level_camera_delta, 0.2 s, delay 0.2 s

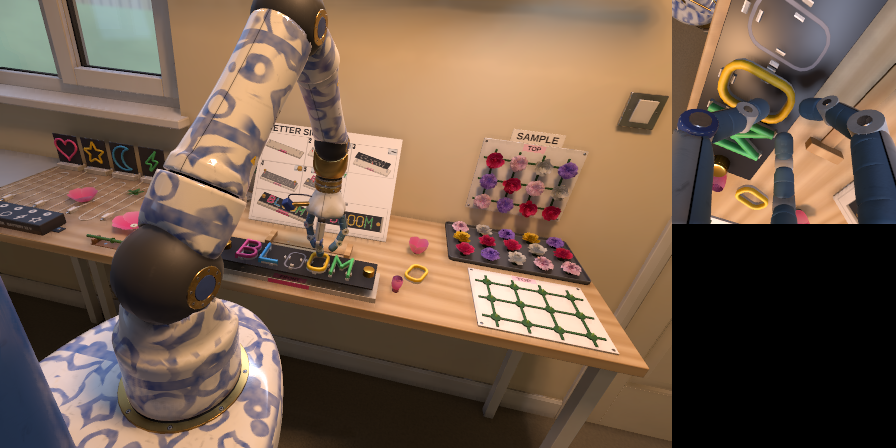R 7 477 750, -1 100 -5, 21 5 98, 30, tips 0 -23 147, 20 12 147, -20 12 147. Base. Camera 550, 4 48 88, 100 -8 0

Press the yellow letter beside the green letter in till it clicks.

R492500467504501499501t500500500i500500500m500500500
